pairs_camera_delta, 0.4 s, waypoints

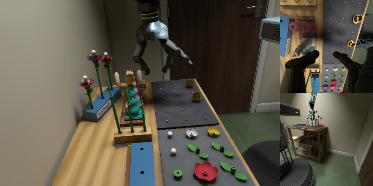R 61 -94 798, 14 88 45, 99 -12 -7, 44, tips 0 -35 175, 30 124 158, 0 32 178, -30 124 157. Base. Camera 1252, -10 -88 -46

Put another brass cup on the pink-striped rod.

position x=+110 y=-3 z=+95 rotation rx=-2.8 ry=-25.0 rz=-13.0 thumb thumb_x=+0 thumb_y=+0 thumb_z=+0 index index_x=+0 index_y=+1 index_z=-1 middle middle_x=+0 middle_y=+0 middle_z=+0 | base forward=+0 left=+0 turn_left=+0.0
